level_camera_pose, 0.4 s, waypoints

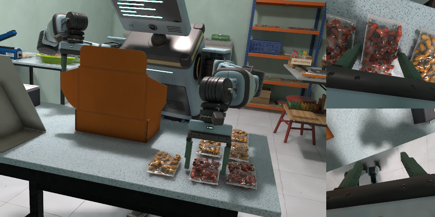R -358 228 1322, -4 100 -9, -92 0 38, 86. L 141 361 776, -6 96 -27, -97 0 24, 86. Base. Camera 382, 2 26 97, 100 -8 0
R410557581496600491408500538086 L535590444494596473403500524086 B500500500

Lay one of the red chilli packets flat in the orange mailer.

R410557581496600492408500538086 L535590444494596473403501524048
